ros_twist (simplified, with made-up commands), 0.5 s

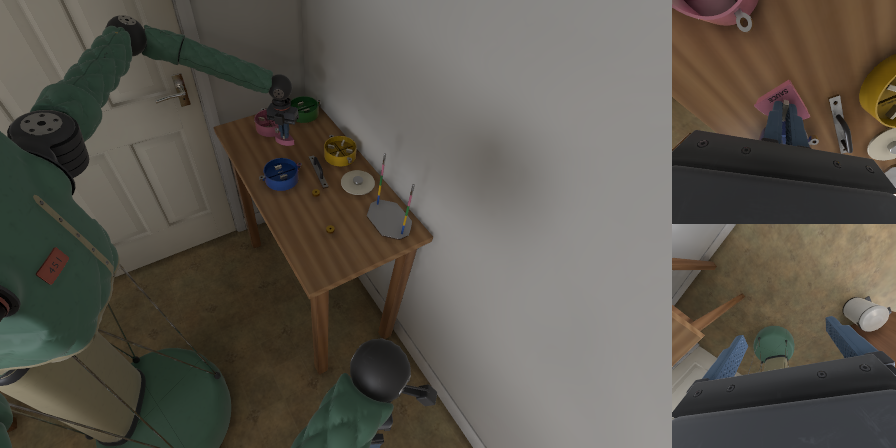R 760 -307 326, 0 0 -100, 0 -100 0, 110. L 568 787 99, 0 -1 -100, 94 -33 1, 7. Base. Camera 672 -508 1129, 5 63 -78, 100 -6 2

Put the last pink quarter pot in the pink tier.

right_twist: {linear: {x: 0.000, y: 0.000, z: 0.000}, angular: {x: 0.00, y: 0.00, z: 0.00}}
right_gripper: {position: 0.110}
left_twist: {linear: {x: -0.131, y: 0.214, z: -0.002}, angular: {x: 0.01, y: 0.01, z: -0.02}}
left_gripper: {position: 0.000}
cmd_vel: {linear: {x: 0.000, y: 0.000}, angular: {z: 0.000}}
